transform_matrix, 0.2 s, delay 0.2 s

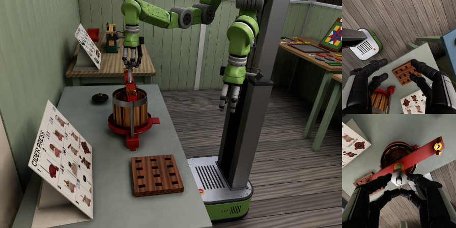R 568 125 365, -1 0 -100, -47 -88 0, 26, tips 18 -20 145, 18 21 146, -18 6 140, -18 -5 140. L 260 534 356, 0 0 -100, 54 84 0, 49, tips 19 33 147, 18 -32 147, -18 -33 147, -18 33 147. Base. Camera 648 1308 765, -20 -85 -48, -98 20 6
right matrix: 0.882 -0.471 -0.006 0.568 -0.471 -0.882 0.002 0.125 -0.006 0.001 -1.000 0.365; gripper: 0.026; thumb: 0.018 -0.020 0.145; index: 0.018 0.021 0.146; middle: -0.018 0.006 0.140; ring: -0.018 -0.005 0.140
left matrix: -0.845 0.535 0.004 0.260 0.535 0.845 0.002 0.534 -0.002 0.003 -1.000 0.356; gripper: 0.049; thumb: 0.019 0.033 0.147; index: 0.018 -0.032 0.147; middle: -0.018 -0.033 0.147; ring: -0.018 0.033 0.147
base: 0.000 0.000 0.000

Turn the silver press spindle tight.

right matrix: 0.127 -0.992 -0.001 0.581 -0.992 -0.127 0.000 0.134 0.000 0.001 -1.000 0.365; gripper: 0.010; thumb: 0.018 0.011 0.128; index: 0.018 -0.024 0.118; middle: -0.018 -0.020 0.122; ring: -0.018 0.021 0.122
left matrix: -0.845 0.535 0.003 0.260 0.535 0.845 0.002 0.534 -0.002 0.004 -1.000 0.355; gripper: 0.050; index: 0.018 -0.033 0.146
